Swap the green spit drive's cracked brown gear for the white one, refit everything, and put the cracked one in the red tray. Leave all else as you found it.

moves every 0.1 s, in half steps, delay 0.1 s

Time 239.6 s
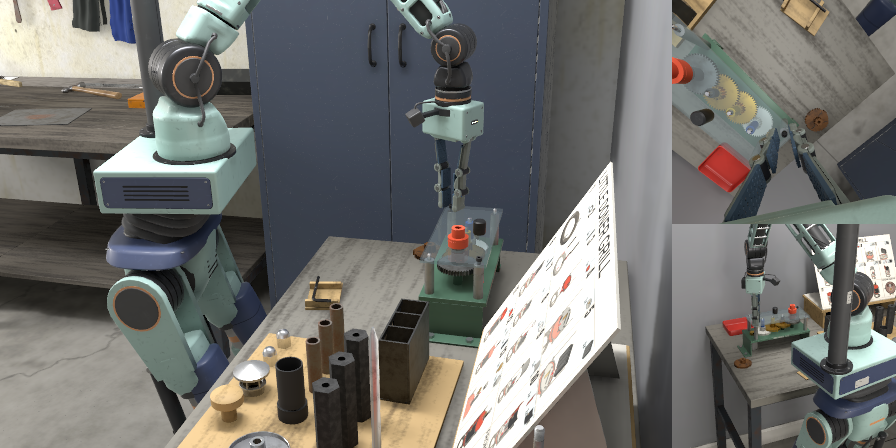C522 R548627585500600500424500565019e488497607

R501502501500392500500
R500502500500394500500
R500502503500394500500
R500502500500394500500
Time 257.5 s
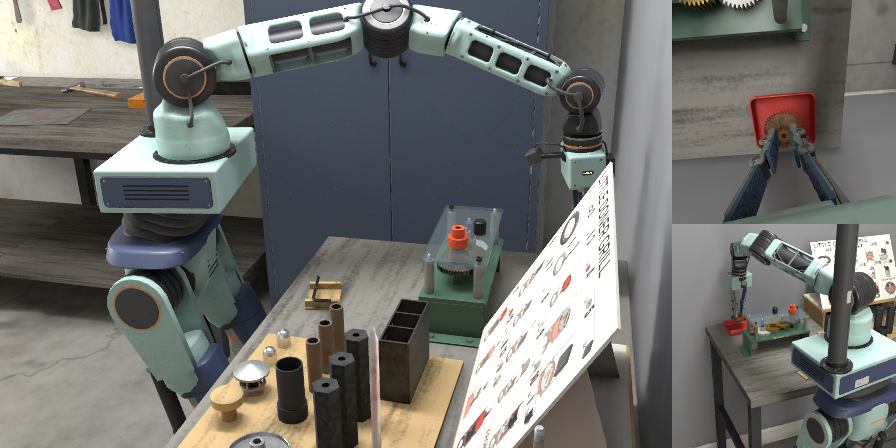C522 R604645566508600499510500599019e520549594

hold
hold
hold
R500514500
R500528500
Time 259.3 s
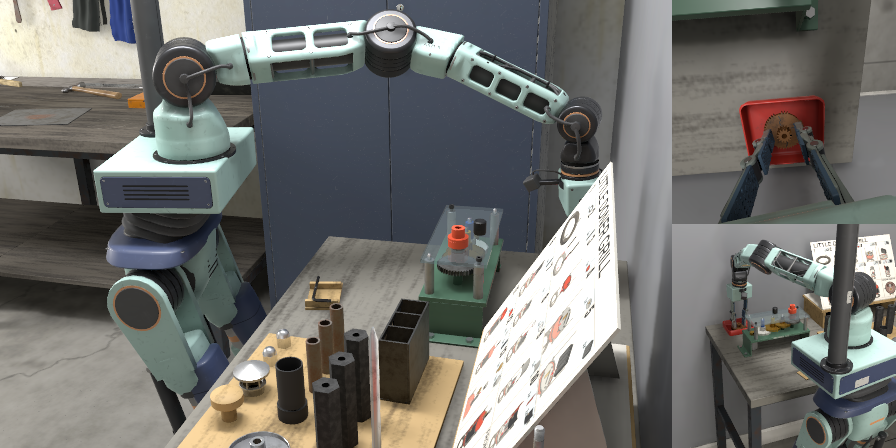C522 R605657567508600499511500599037e521557594

R500450500
R500430500
R500412500
R499402499500500500500
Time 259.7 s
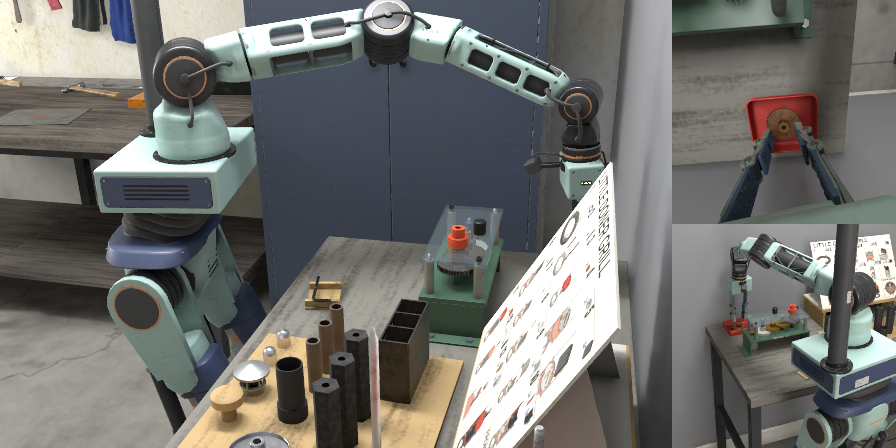C522 R605646567508600499511500599037e520550595

R493396499
R483396503
R459404506
R439416506
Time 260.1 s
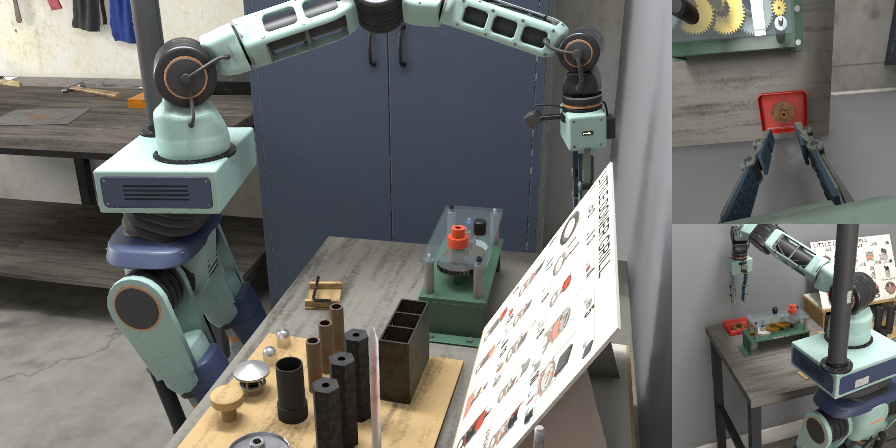C522 R603624567509600500511499599037e517536597

R430430508e451418544
R432446508e453432538
R451466506e465456525
R470480502
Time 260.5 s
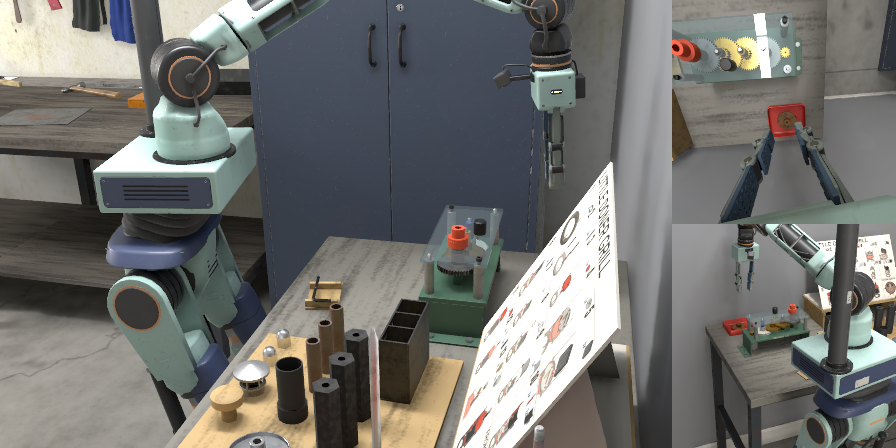C522 R589609568509600500511499599037e506518606

R486492500
hold
R499500499
hold
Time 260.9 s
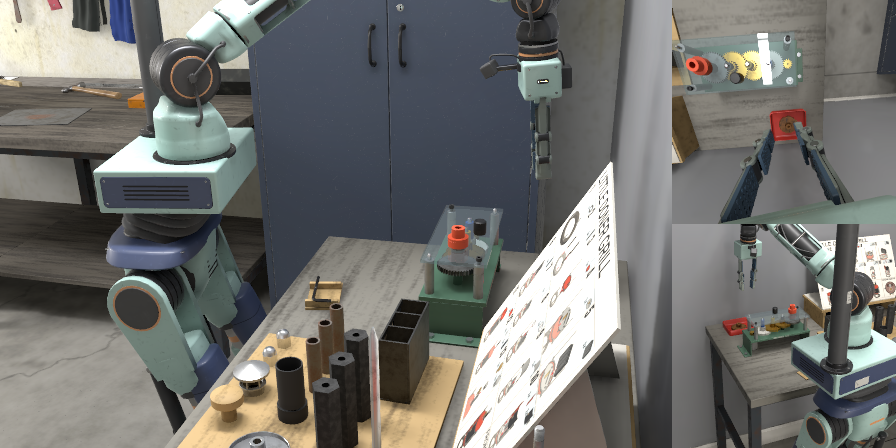C522 R584606569508600500510499599037e503514608

R500500500
hold
hold
hold
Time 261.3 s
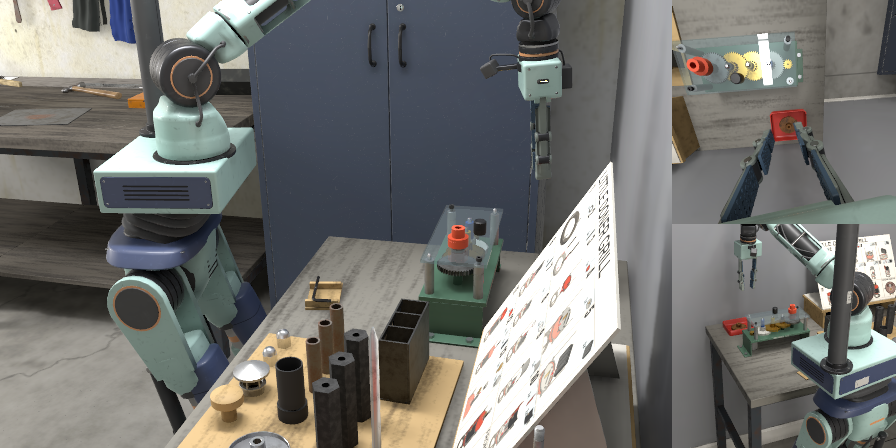C522 R584606569508600500511500599037e503514608

hold
hold
hold
hold
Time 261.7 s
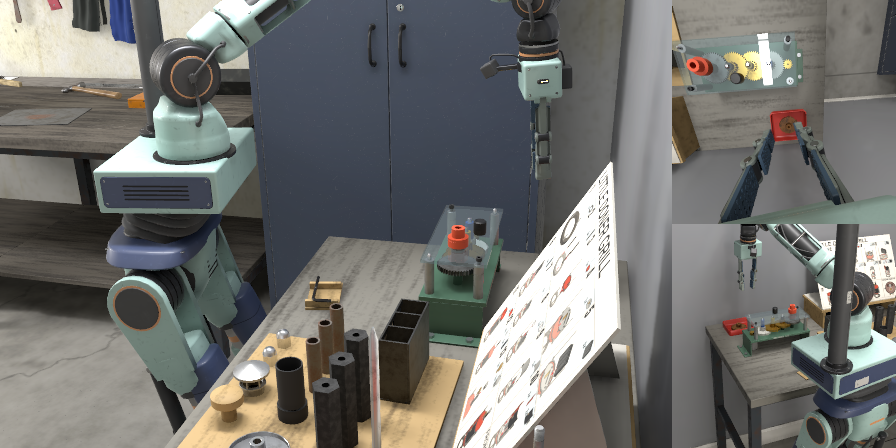C522 R584606569508600500511500599037e503514608

done
